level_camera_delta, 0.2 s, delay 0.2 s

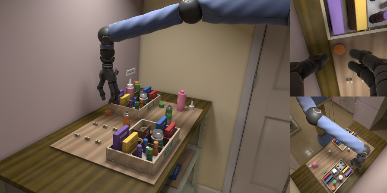R -189 456 1217, 0 100 1, 78 0 -62, 44, tips 0 -34 177, 15 32 178, -15 33 178. Base. Camera 568, 2 34 94, 100 -5 0

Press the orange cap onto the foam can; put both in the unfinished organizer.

R499556500500500500499t500500500i500500500m500500500 B500500500
